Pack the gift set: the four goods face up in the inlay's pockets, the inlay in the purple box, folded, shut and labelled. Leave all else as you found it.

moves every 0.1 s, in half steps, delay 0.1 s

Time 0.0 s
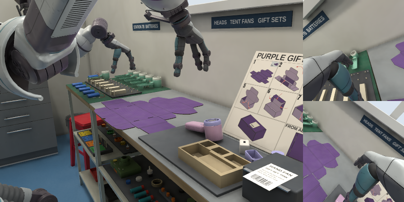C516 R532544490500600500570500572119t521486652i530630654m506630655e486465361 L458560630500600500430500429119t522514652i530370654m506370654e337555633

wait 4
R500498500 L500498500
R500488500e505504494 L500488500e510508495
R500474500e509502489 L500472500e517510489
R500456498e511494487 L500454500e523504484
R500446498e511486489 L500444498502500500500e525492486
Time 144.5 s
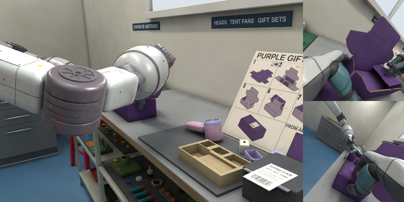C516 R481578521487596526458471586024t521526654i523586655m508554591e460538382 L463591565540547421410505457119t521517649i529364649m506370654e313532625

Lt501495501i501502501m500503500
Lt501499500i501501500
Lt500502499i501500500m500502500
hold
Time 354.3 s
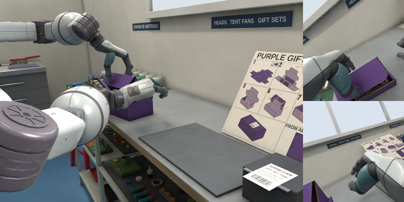C516 R501568504540543581588459478024t521536653i529580655m506580654e441549354 L462557545501600501422502438061t521483653i530401655m506402655e362505614

R508500503
R500500500498500500500
hold
Lt500498500
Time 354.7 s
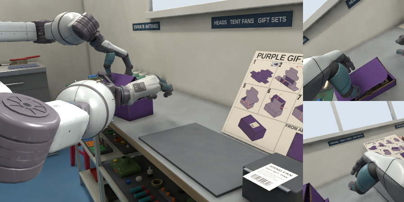C516 R503567504539547579589458482024t521536653i529580655m506580654e443545353 L462557545501600501422502438061t521483653i530401655m506402655e362505614

hold
R500500502
Lt500497500
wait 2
L500504504494500504500
L499506506489500511500
L499508510487498517500
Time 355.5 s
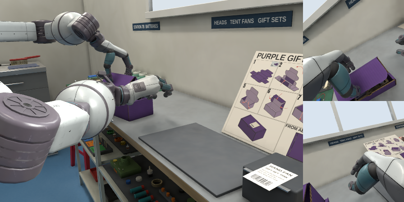C516 R503567505539547579589458482024t521536653i529580655m506580654e443545353 L462558545500600500422500438060t521482653i530401655m506402655e362505614

L501508510487498517500t499498501
hold
L500504502496500504500
Lt498497500
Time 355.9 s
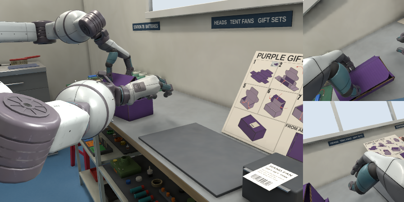C516 R503567505539547579589458482024t521536653i529580655m506580654e443545353 L462558546490599492423487437061t522483654i530401655m506401655e362506614

Li500501500
Lt498497499
Lt502479499
Lt502480500
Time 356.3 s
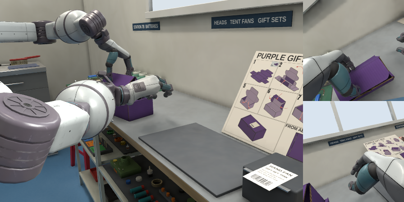C516 R503567505539547579589458482024t521536653i529580655m506580654e443545353 L462558546490599492423487437059t521481654i530401655m506401655e362506614

Lt502482500
Lt501492500i500502500m500503500
Lt500495500m500503500
hold
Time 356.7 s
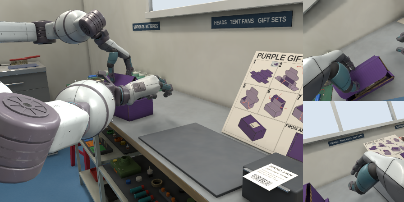C516 R503567505539547579589458482024t521536653i529580655m506580654e443545353 L462558546490599492423487438049t522471655i530401655m506401655e362506614

Lm500502500
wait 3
Lt501477497
hold
hold
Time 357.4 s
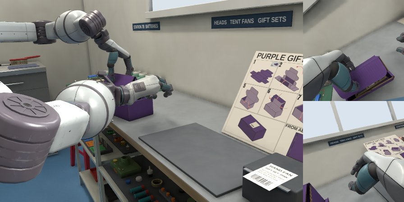C516 R503567505539547579589458482024t521536653i529580655m506580654e443545353 L462558546490599492423487437048t522469655i530402655m506401655e362506614

Lt501489498i500503500m500504500
Lt501493498m500504500
hold
hold
hold
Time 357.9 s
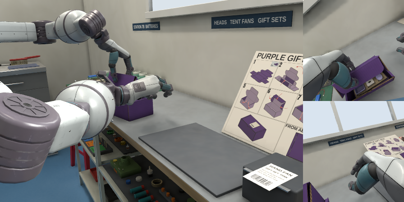C516 R503567505539547579589458482024t521536653i529580655m506580654e443545353 L462558546490599493423488437037t523459655i530402655m506401655e362506614

hold
L492516495507500491500
L485524487516500481500
L478530482520500476500e494512502
L479532484520500476500e498514500
